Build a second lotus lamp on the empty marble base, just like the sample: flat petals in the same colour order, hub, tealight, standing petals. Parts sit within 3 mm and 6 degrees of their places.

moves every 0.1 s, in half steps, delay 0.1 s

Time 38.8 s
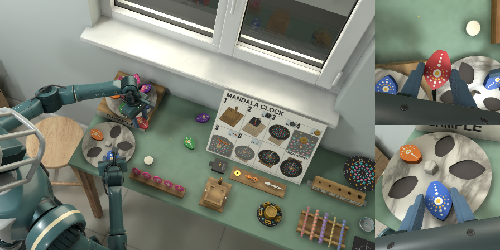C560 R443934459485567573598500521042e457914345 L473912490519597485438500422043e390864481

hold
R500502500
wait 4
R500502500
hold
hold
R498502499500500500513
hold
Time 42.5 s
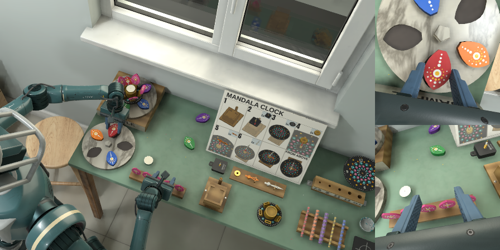C560 R501911428529564571592500462055e467902320 L443932490490597476406499535043e375872489

L500500500
hold
L500500503
L507502507501500498500
L514504512
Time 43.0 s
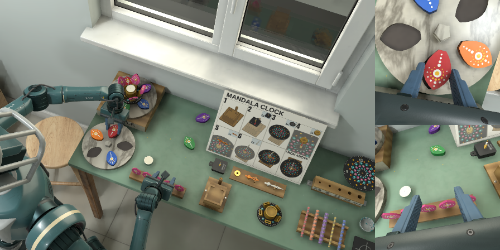C560 R501911428529564571592500462055e467902320 L443932490490597477406499535043e375873489

L510502510503500500500
L505500503
hold
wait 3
L502500501
hold
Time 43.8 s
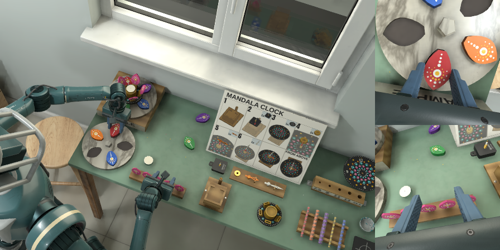C560 R501911428529564571592500462055e467902320 L445933492491597478406499535043e377872488

hold
hold
L501502498
hold
L500504500
L500504500
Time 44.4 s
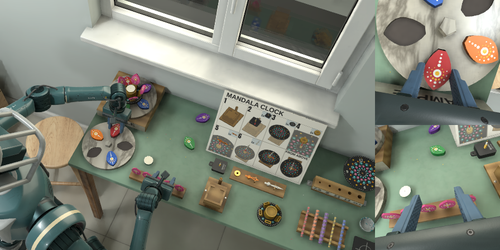C560 R501911428529564571592500462055e467902320 L445933492490597478406499535043e378872488

L500504500
L500504500
L500506500
L500506500
L500506500
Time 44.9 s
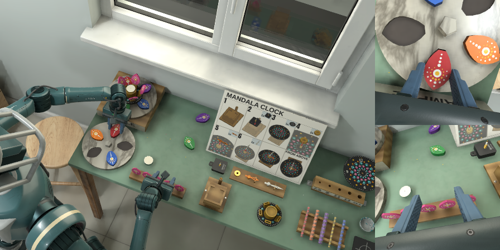C560 R501911428529564571592500462055e467902320 L445934492490597478406499535043e378873487

L500508500
hold
hold
L500500500497498500500
L500496500493498503500
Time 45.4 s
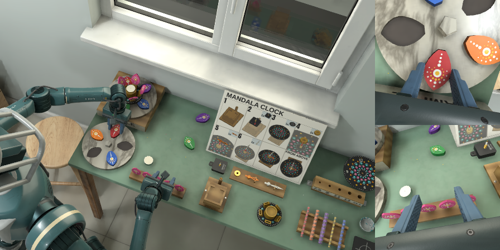C560 R501911428529564571592500462055e467902320 L445935492490597478406499535043e378873487

L502496501493500503500
L502496501496502502500
L500502500497500500500
L500504500
L500506500
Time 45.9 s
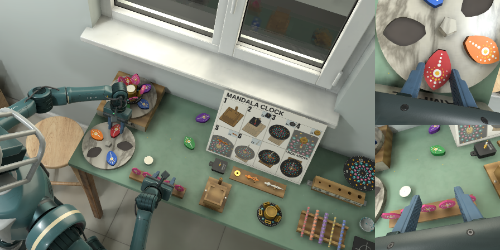C560 R501911428529564571592500462055e467902320 L445934492489596473406499534043e380873486

L500508500
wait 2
L500504500
L500500500
L500496500
L500494500
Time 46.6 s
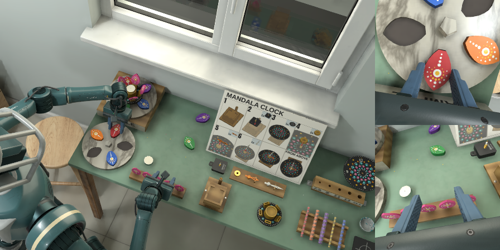C560 R501911428529564571592500462055e467902320 L445934492489596473406499534043e379873486

hold
hold
hold
L500500500498500503500
L498500499495500504500
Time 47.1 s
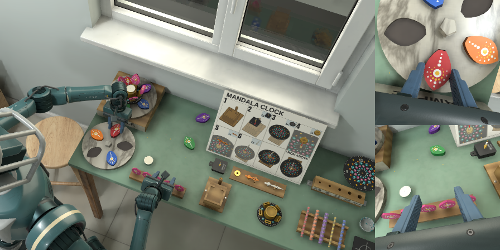C560 R501911428529564571592500462055e467902320 L445934492489596473406499534043e379872486

L498502499
L500504500
L500506500
L500506500
L500506500
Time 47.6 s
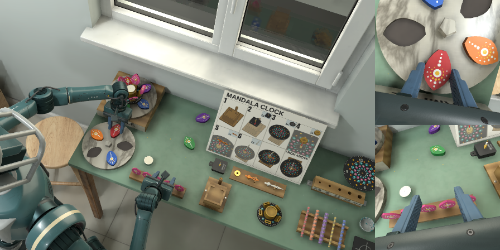C560 R501911428529564571592500462055e467902320 L445934492488595471406498534043e381872485

L500506500
L500504500
hold
hold
L500502500500500500514
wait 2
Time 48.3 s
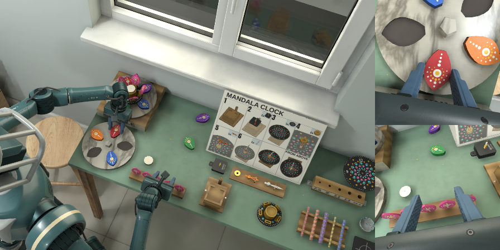C560 R501911428529564571592500462055e467902320 L445935492488595471406499534046e381873485

hold
hold
hold
L497468500500496500500
L494438498500492500500
L485420497500482500500
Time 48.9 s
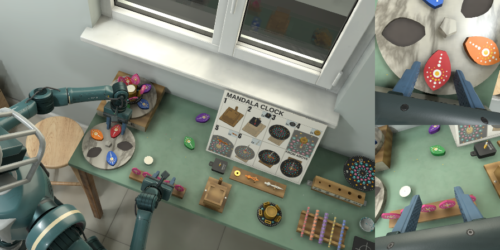C560 R501911428529564571592500462055e467902320 L445933492488595471406498533057e380872486

L477422494500472500500
L470430501500466500500e449496531
L467446509499466502500e448498525
L458472525499466502500
L453490540499466502500
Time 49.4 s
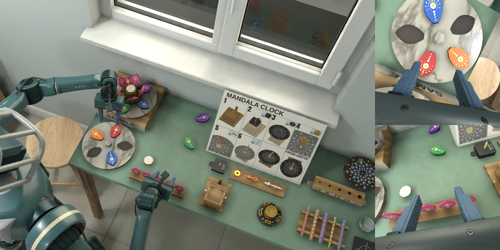C560 R501911428529564571592500462055e467902320 L439915492496595469400499510057e368869494

L452500552497464500500
L461498556498466499500
L477500550500472500500
L495502543500478500500
L503502527500486500500
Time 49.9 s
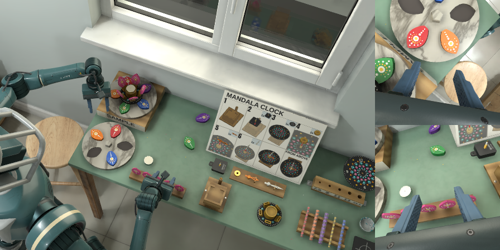C560 R501911428529564571592500462055e467902320 L428913504505595469402499480057e355869499

hold
hold
hold
B500499502
B502496508
B503491516
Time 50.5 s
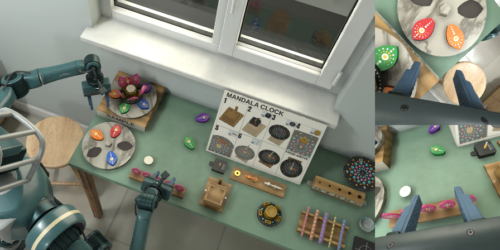C560 R501911428529564571592500462055e468902320 L428914507507595469404499474057e354868498

B505485526
L500500500 B507480534
B509476542
B511473548
B512470555
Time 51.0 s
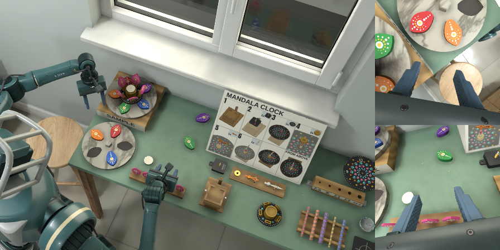C560 R503911437522564573596500471055e480902327 L423914509510595470407499465057e351868493

B513467560
B514465564
B515463568
B516463569
B516462569
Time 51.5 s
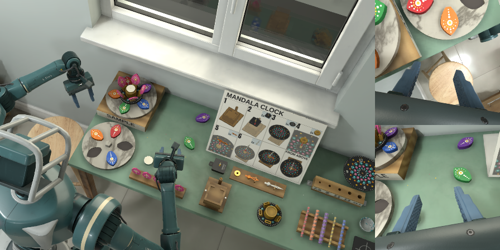C560 R504911461504564576600500495055e512902351 L410914512517595474418499443057e342868477

B516462569
B515463567
B514465564
B513468559
B512471554
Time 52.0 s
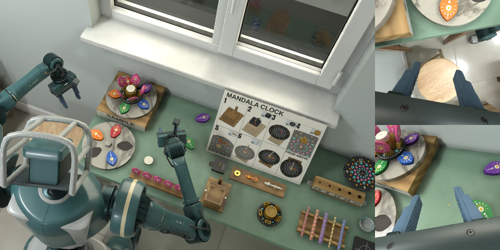C560 R501911483487564575598500517055e530902374 L397914511523595478433499426057e340868464

B510474548
B509477541
B507482533
B505486525
B503491516
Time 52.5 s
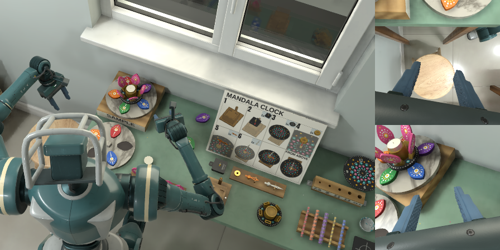C560 R495911499474564572594500534055e543902398 L388914509526595482447499415057e339868452

hold
hold
hold
hold
hold
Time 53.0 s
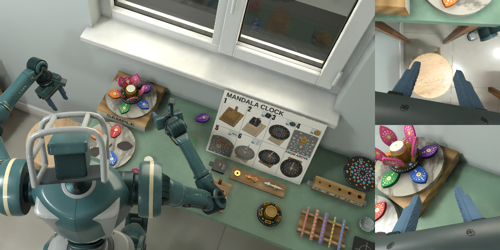C560 R494911501472564571593500536055e544902399 L386914508526595483448499415057e339868451

R523494482502496501506
R544490462502492501500
R559492444497488498500
R561500438491488496500
R563516444494490498500
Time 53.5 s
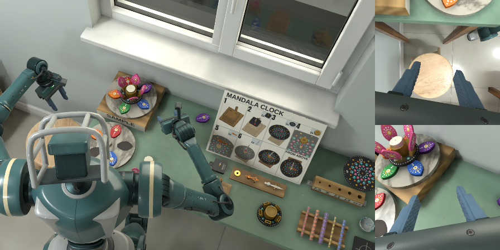C560 R503909492469565569591500541061e554891387 L387914508526595483448499415057e339868451

R564534457500492500500
R563556469500494500500
R555568477500494500500
R546564483500494500500
R535552485500494500500
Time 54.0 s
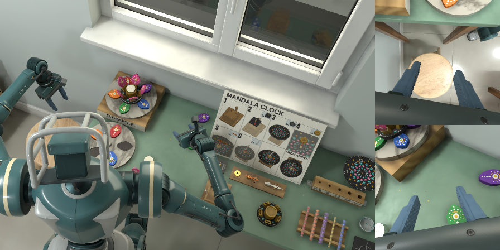C560 R518920483465566566588501547061e555887373 L387914508527595483448499415057e339868451

R521530490
hold
hold
hold
hold
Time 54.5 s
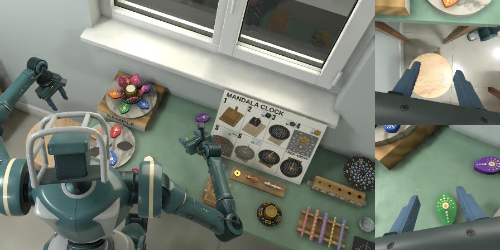C560 R523927480463566565587501549061e555887370 L387914508526595483448499415057e339868451

hold
R497500500
hold
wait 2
R509526501500502500500
R517550504500504500500
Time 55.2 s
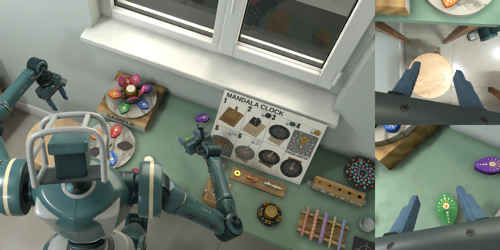C560 R523928481463566565587501549061e554887370 L387914508526595483448499415057e339868451

R514558505
R506546502501502498500
R503526500
hold
R500502500
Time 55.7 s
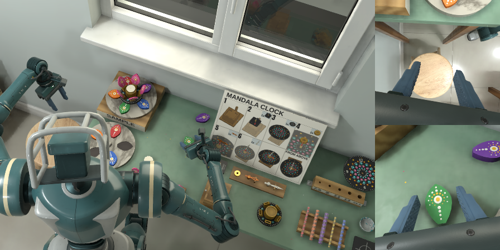C560 R525938481464566566588500548061e552891370 L387914508526595483448499415057e339868451

hold
R500500500500500500470
hold
hold
R500500500
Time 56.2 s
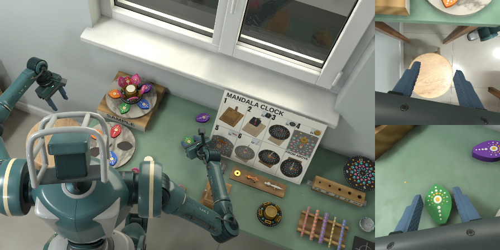C560 R525938481465566566588500547046e552891370 L387914508526595483448499415057e339868451

hold
hold
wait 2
R486472500500494500500
R468446500499484502500
R448446501500474500500
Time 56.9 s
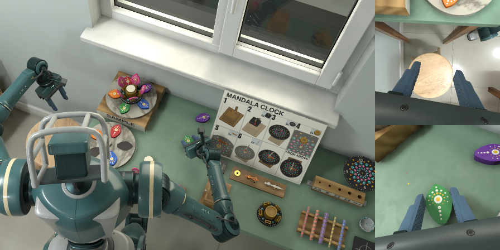C560 R522933481461566564586500552042e554888372 L387914508526595483448499415057e339868451

R434462500500466500500
R425474496500462500500
R419476490499460502500
R414482484499460502500
R409486480500462500500e494516540
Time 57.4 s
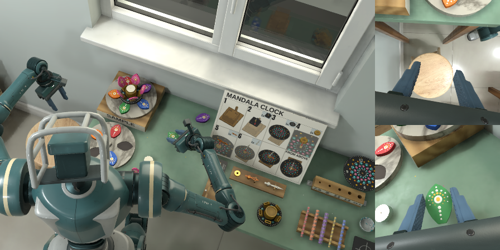C560 R504925480444566550567500574042e557886379 L387914508526595483448499415057e339868451

R408490477502462501500
R405490475500462503500
R407490476499462502500
R406490478500462500500
R407492479500462500500
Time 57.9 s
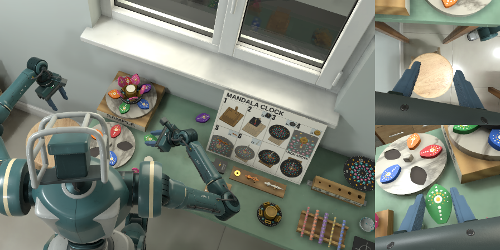C560 R480923475430566528537500593042e554891391 L387914508526595483448499415057e339868451

R406494481500460500500
R409496483499462502500
R408496485499462502500e441536566
R408496485500462500500e436534567
R408496485500462500500
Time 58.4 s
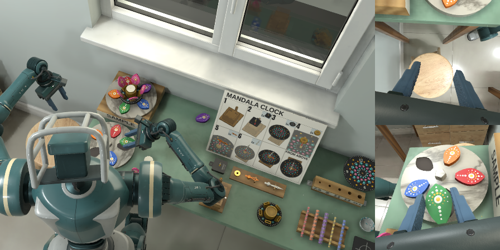C560 R452921469425566499499501600042e539902411 L387913508526595483448499415057e339868451

R410498486500462500500
R414500486500462500500
R422502487500462500500
R431506486499462502500
R441514486499462502500
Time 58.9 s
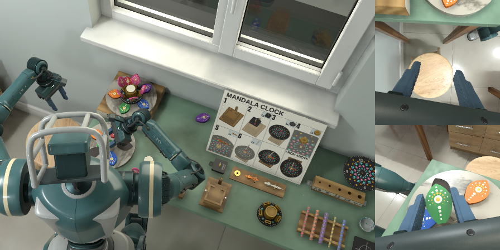C560 R431921466430566473464501593042e521904428 L387914508526595483448499415057e339868451

R449526486500464500500
R464544489500472500500
R479554492502484501500
R492540497502494501500
R498516499
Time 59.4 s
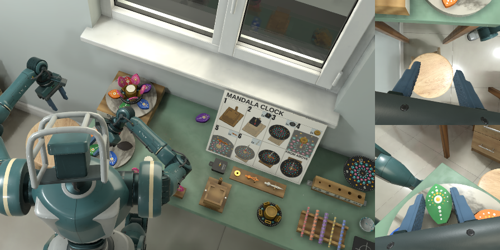C560 R423931463437565458445501584042e512905433 L387914508526595483448499415057e339868451

hold
hold
R500502500
R500504500500498500500
R498504499
R498502499
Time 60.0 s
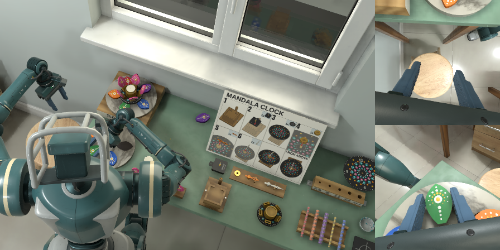C560 R422932463437566458445500583042e511905433 L387914508526595483448499415057e339868451

R500504500
R500506500
R500506500
R500506500
R500506500
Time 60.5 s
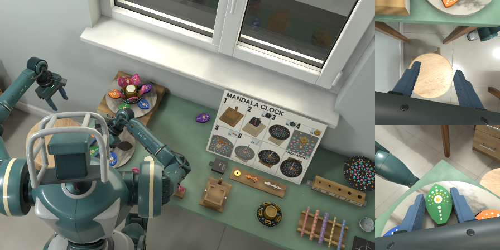C560 R422933463437566458445500583042e511906433 L387914508526595483448499415057e339868451

R500506500
hold
hold
hold
R500500500500500500513
hold
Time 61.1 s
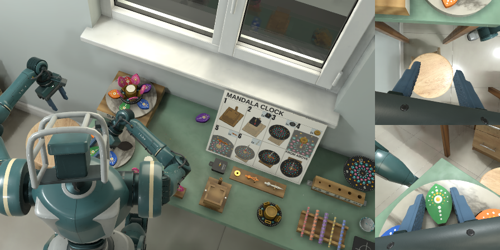C560 R422934463437566458445500583042e511906433 L387914508526595483448499415057e339868451

hold
hold
hold
hold
R510478507500504500500e504500498 L502494501498488496500
R522458513500510500500 L503486500494476491500
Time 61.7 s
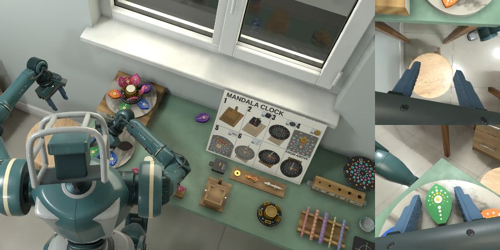C560 R423933463437566459445500584055e511906433 L387913508528595483451499413057e339869451

R546458522500520500500 L504482501493470485500
R564472527498528499500 L506480502494468484500
R573472524498532499500 L505480503496466485500
R574464520500534500500 L503478502496466485500
R574460520500534500500 L503476502496466485500
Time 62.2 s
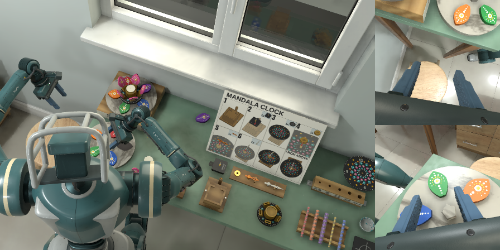C560 R437924469430566473465501594055e522904428 L388909509543590488475499403057e335870448

R575462525500532500500 L506476502497466483500
R573462529500532500500 L505476503499466484500
R568462528500532500500 L504476505500466483500
R557462523499528502500 L504476505500466483500
R545466519500524500500e527488479 L502476504501466484500
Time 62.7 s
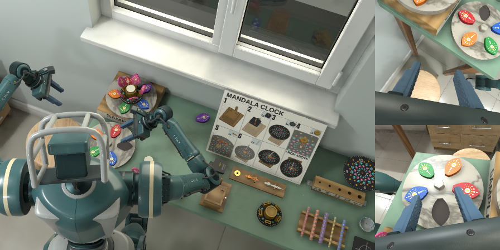C560 R456914476425566495494501600055e538899419 L389902510557582503505500400057e329872442

R524480512500514500500e512494489 L504474505501468484500
L501476506504468483500
R500500503 L500476507504466483500
L501478506506466485500
L501478508506466485500
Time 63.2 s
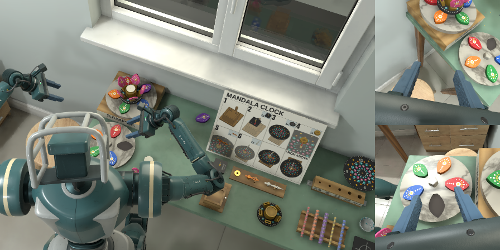C560 R460910478424565501503501600055e542897417 L389895512564572526538500407057e320874433

L500480507506466487500
L498482506506472487500
L500484503505478489500
L500492503503488495500
L502498501501496498500
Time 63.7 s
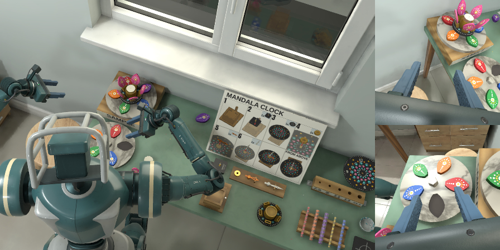C560 R460910478424565501502501600055e542897417 L389891513563564544557500418057e317874428

hold
hold
B500500499
B500499494
B500496484
L500500500 B500492471
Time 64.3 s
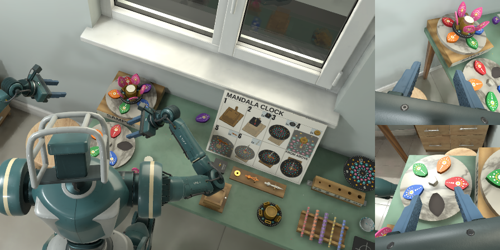C560 R461910477424565502503501600055e542897416 L391891513563564543557500418057e317874428

B499488459
B499486449
B499484440
B499482432
B499479426
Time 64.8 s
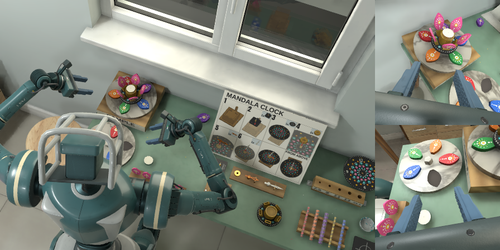C560 R489910469426565517523501597055e556897392 L427891518571564530539500408057e338874450

B499478422
B498478420
B498478419
B498478420
B499479424
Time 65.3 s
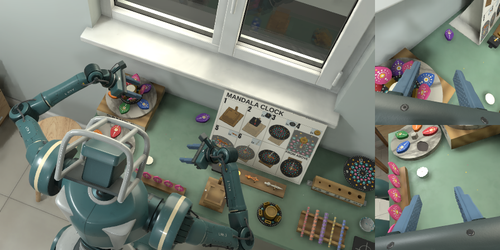C560 R522910450433565536548501588055e566897363 L475891514576564511514500401057e367874469

B499481430
B499483436
B499485444
B499487454
B499490465
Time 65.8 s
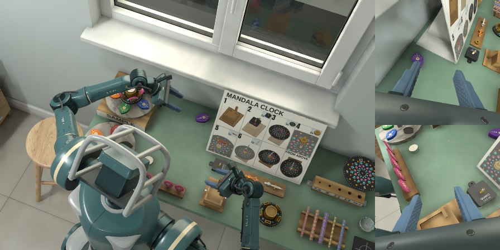C560 R546910427443565550567501574055e569897329 L516891499576564493491500400057e402874481

B500494477
B500497489
hold
hold
hold
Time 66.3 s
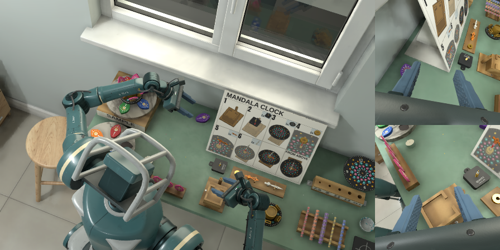C560 R551910420446565553571501570055e568897319 L525891494576564488485500401057e413874483

hold
R529502483500512500509
R559504468500526500500
R582508462500536500500
R592510466502538501500
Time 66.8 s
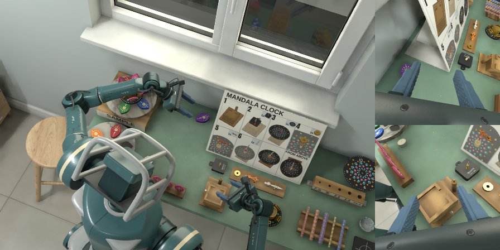C560 R561911415455565561581501558064e567894310 L525891494576564488485500401057e413874483

R595510469502538501500
R593508468501538498500
R590508465501538498500
R587508466500538500500e486488461
R585514469500540500500
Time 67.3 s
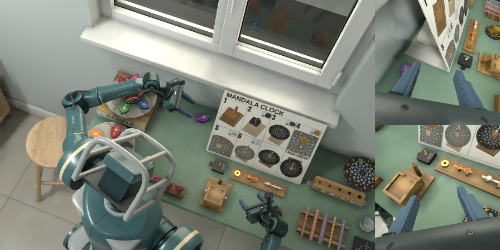C560 R583913407476564573595501531064e565890300 L525891494576564488485500401057e413874483

R584520474501538498500
R579528482501534498500
R566530490500528500500
R538522498500518500500
hold
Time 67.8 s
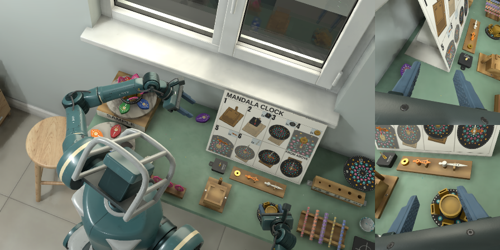C560 R603920402499564577600501501064e563890296 L525891494576564488485500401057e413874483

hold
hold
R510528502
R518556505
R514562505
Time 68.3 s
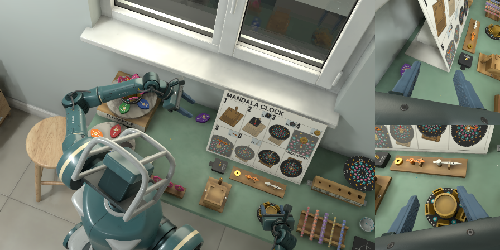C560 R605924402500564577600500500064e562891297 L525891494576564488485500401057e413874483

R506548502
R501526498
R501510498
hold
hold
R499498502500500500470
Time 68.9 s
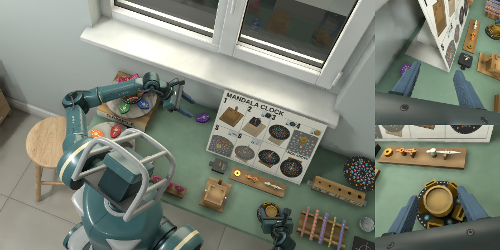C560 R606932402500564577600500500064e561895299 L525891494576564488485500401057e413874483

hold
R500500500
hold
hold
hold
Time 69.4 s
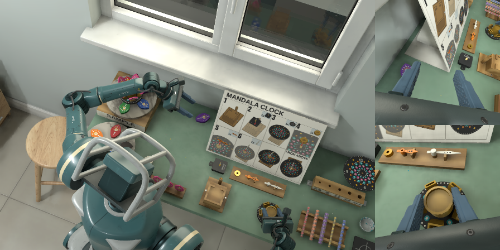C560 R606932402500564577600500500046e561895299 L525891494576564488485500401057e413874483

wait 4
R501502498
hold
hold
R499476502 L514532515500488500506
R491452506500496500500 L527564531498476499500
R471436521500490500500 L536588540500470497500
R448440532500484500500e513494509 L537592545500468497500
R438444537500482500500 L537596545501466498500
